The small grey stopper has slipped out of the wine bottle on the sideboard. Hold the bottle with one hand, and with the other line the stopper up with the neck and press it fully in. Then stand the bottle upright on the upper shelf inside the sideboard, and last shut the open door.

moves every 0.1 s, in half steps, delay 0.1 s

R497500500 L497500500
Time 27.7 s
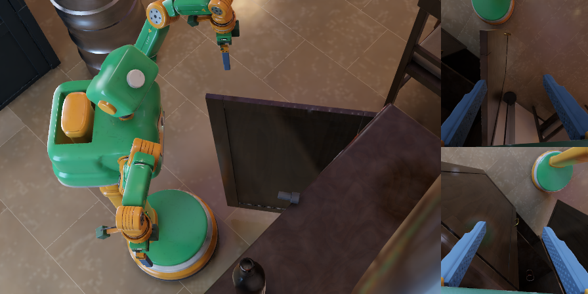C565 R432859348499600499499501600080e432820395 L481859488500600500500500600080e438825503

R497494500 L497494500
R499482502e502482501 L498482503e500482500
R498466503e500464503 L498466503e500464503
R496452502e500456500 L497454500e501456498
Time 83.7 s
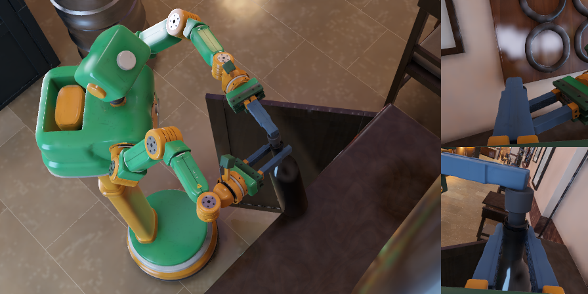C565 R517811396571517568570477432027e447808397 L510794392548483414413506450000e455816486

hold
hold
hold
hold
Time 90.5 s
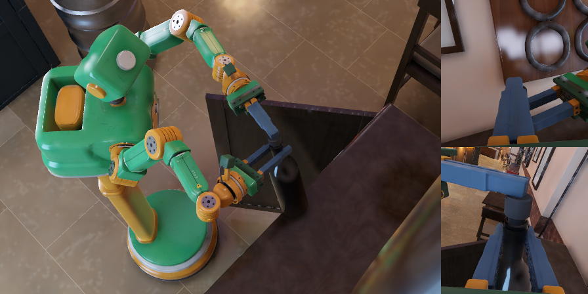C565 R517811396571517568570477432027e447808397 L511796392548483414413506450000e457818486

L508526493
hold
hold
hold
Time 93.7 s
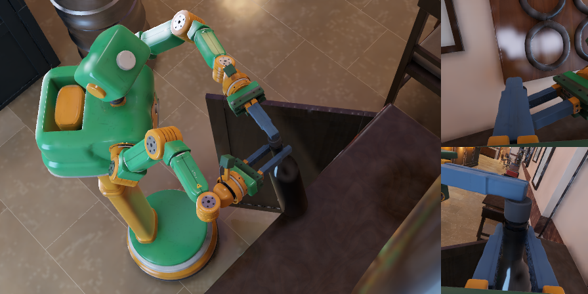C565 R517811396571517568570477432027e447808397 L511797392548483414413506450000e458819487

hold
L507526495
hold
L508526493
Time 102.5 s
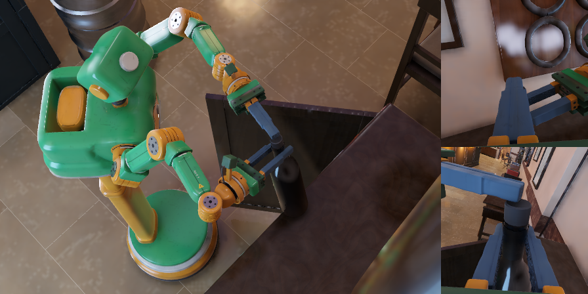C565 R518811396571517568570478432027e447808397 L511797393549487414413506450000e455816488

L480500558497498508500
R499498504 L487510579494496521500e483492568
R499496504502500501500 L498522590491494534500e469486569
R498494503504500501500 L510538597487490546500e466492570
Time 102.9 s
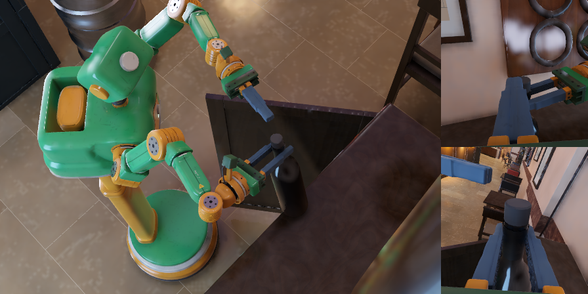C565 R518811396571518568571478433027e447808397 L509798406552489415415496448000e454816499

R495492503506500502500 L518548603482486555500
R492490504505500504500 L523552607480484558500
R489488504505500504500 L522552608477482558500
R488486506508502506500 L519554609477480558500
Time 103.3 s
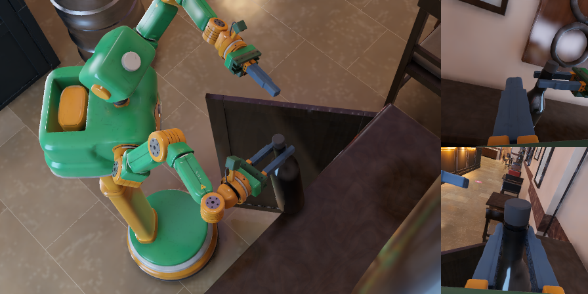C565 R519810396570518569572484432027e447807396 L514807427562501422429458443000e446815514

R488488509509502507500 L519556609476478557500
R487494513509500507500 L520554610474474556500
R488502519509500505500 L520552610471472553500
R486518525506500505500 L519552609469472552500
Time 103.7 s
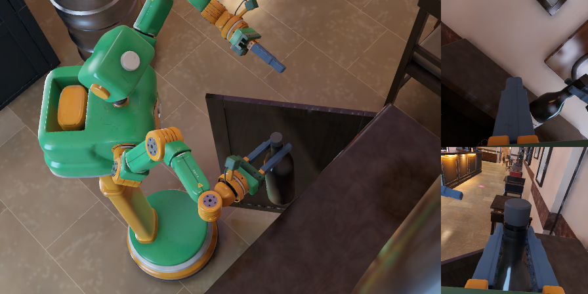C565 R517809397569517570572495431027e446807396 L519818450572514432463425445000e441822526

R485534526503502505500e495498529 L519550609471470551500
R487554523502506504500e494498531 L517546602471470546500
R488568516500508503500e497502530 L512540585473474537500
R487574507499512504500e497502523 L508528562481480528500
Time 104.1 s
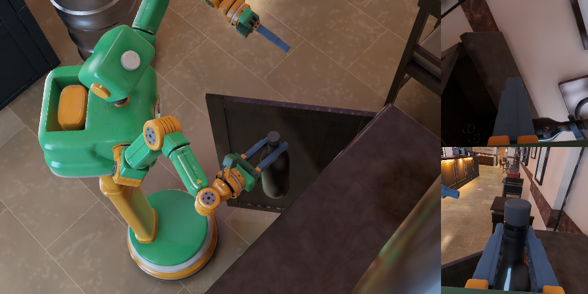C565 R515821402572516567568498427027e444806405 L524828473578527443505407463000e436829534

R490572500499514504500e499502517 L503518538489486517500
R491562493500512503500 L499508517497492508500
R490548490500512503500
R492530491500508503500
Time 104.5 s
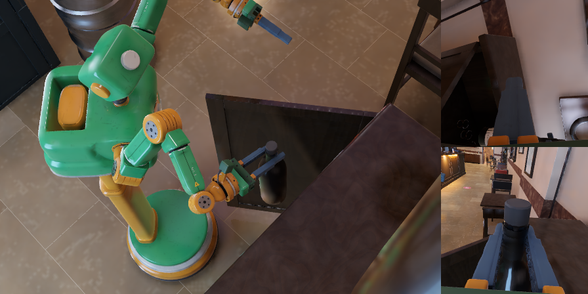C565 R514834401578516561562498421027e444807407 L525831478579530447514406468000e435830535

R494518495500506503500
hold
hold
R494496501
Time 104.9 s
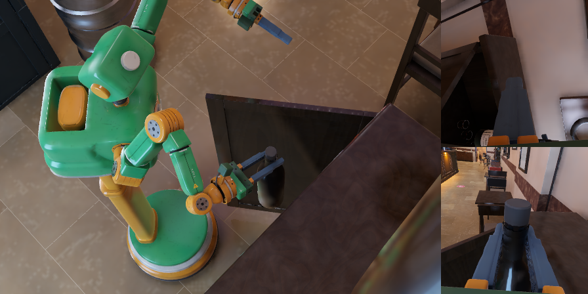C565 R514838400580517557558500419027e445807409 L525831478579531447514407467000e435830535

hold
hold
hold
L494498498
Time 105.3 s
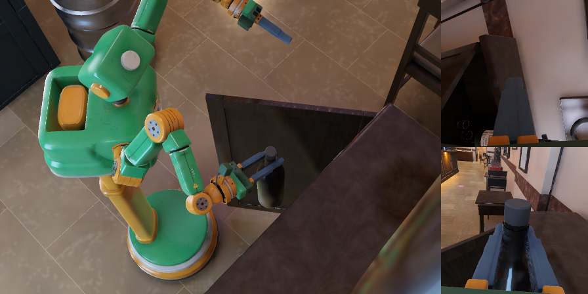C565 R514838400580517557558500419027e445807409 L525831478579531447514407467000e435830535

R493494499 L495498496
L495498496
hold
hold
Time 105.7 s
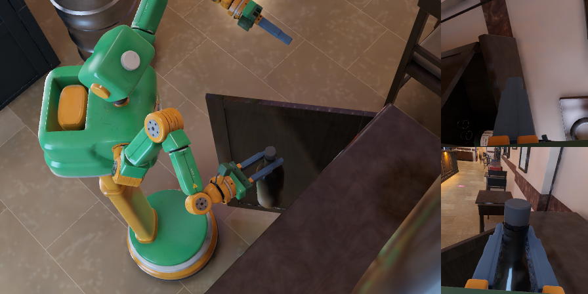C565 R514837400580517557558500419027e445807409 L525831478579531447514407467000e435830535

hold
R496498499 L494502501
R496502499e501506496 L494506501e503506500
R494510501e500514497 L494512501e504514498
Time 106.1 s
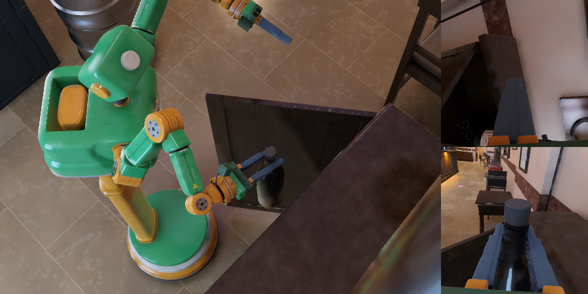C565 R514837400580517557558500419027e445807408 L525831478579531447514407467000e435830535

R494518501e501524498 L496520499e504522498
R494526501e503532500 L496528499e502528497
R496532499e501540498 L494536501e502536497
R496538499e501544498 L494542501e503542500
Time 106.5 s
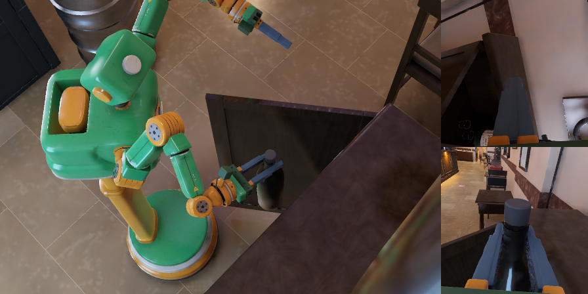C565 R514843400580517557558500419027e445812408 L525836478579531447514407467000e435834535

R494546501e504546498 L494548501e503546500
R496552502e508548496 L496554499e502548501
R494546501e504546498 L496548499e503544500
R496540499e503544500 L496544502e503542500
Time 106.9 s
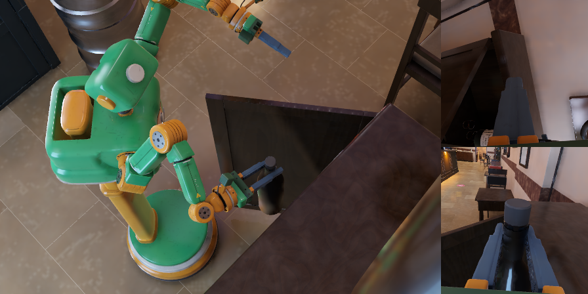C565 R514854400580517558558500419027e445821408 L525847477579530447514407467000e435844535

R494538501e503544500 L494542501e503542500
R494536501e501542498 L494538501e504540498
R494536501e501542498 L494538501e504540498
R496534499e501542498 L494538501e504540498
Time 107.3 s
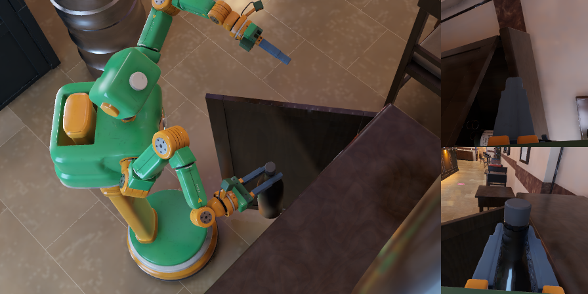C565 R514863400580517558558500419027e446830408 L525856478579531447514407467000e435853535

R496538499e503544500 L496542499e504542498
R496538499e501544498 L496540499e504542498
R496540502e501544498 L496542499e504542498
R496538502e501544498 L494540501e504542498
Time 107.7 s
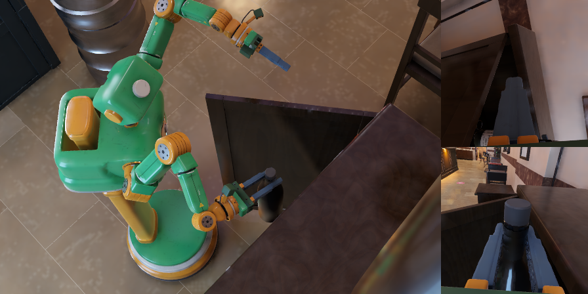C565 R514872400580517557558500419027e446839408 L525865478579531447514407467000e435862535

R494540501e503544500 L494542501e503542500
R494538501e503544500 L496542502e504542498
R496536499e501542498 L497540500e504540498
R496536499e501542498 L496538499e504540498
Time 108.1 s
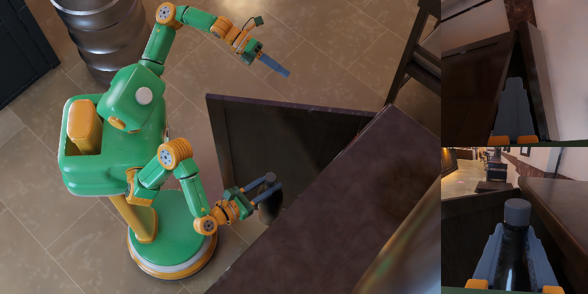C565 R514882400580517557558500419027e446851408 L525875478579531447514407467000e435873535

R496536499e501542498 L496538499e502540497
R496538502e501544498 L494542501e501542498
R496540502e503544500 L494544501e503542500
R494538501e503542500 L496540499e504540498
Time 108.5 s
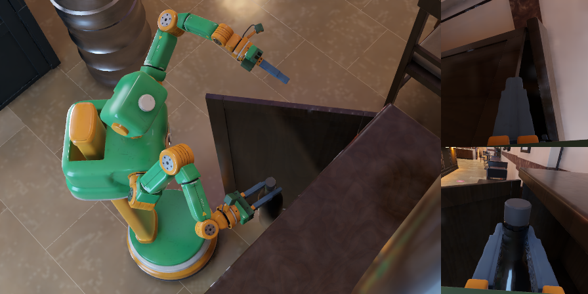C565 R514890400580517558558500419027e445857408 L525883478579531447514407467000e435880535

R496538499e501542498 L497540500e504540498
R496538499e501542498 L496540499e504542498
R496538499e501544498 L494540501e503542500
R497536500e500544500 L494540501e502540497
